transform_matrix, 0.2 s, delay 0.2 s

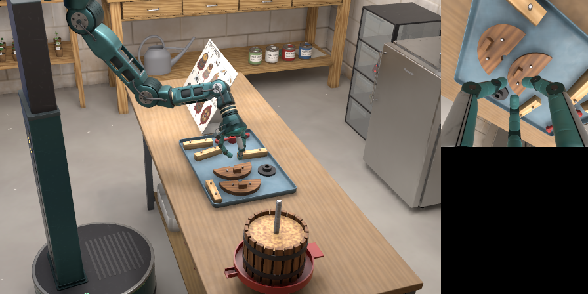R 500 -364 102, 13 -11 -98, 6 99 -11, 31, tips 0 -24 152, 21 12 152, -21 12 152. Base. Camera -297 -1844 1143, 38 77 -52, 90 -43 2
matrix: -0.989 0.057 0.134 0.500 0.041 0.993 -0.114 -0.364 -0.139 -0.107 -0.984 0.102; gripper: 0.031; thumb: 0.000 -0.024 0.152; index: 0.021 0.012 0.152; middle: -0.021 0.012 0.152
base: 0.000 0.000 0.000

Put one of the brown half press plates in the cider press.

matrix: -0.990 0.057 0.131 0.501 0.043 0.993 -0.110 -0.360 -0.136 -0.103 -0.985 0.090; gripper: 0.032; thumb: 0.000 -0.023 0.152; index: 0.021 0.011 0.152; middle: -0.020 0.012 0.152
